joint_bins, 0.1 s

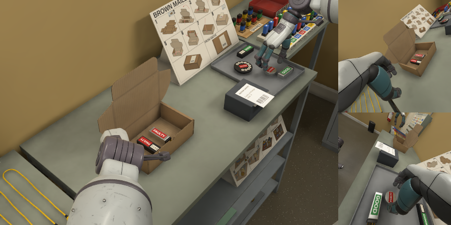R joints 87 76 -77 79 124 -66 -81, 650 -562 56, 0 1 -100, 33 94 0, 61, tips 21 17 153, 29 99 155, 6 98 154. L joints 95 72 -81 122 59 -42 30, 671 249 156, 15 -9 -98, -85 50 -17, 47, tips 22 -24 153, 30 -92 154, 6 -92 155. Torso joints 467. Base. Camera 141 670 952, 48 -56 -68, -76 -65 0

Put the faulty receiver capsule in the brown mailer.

126 127 128 127 128 130 126 132 128 128 128 128 128 128 128 128 128 128 128 128 128 128 128 128 100 128 128 128 128 128 128 128 128 128 128 128 128 128
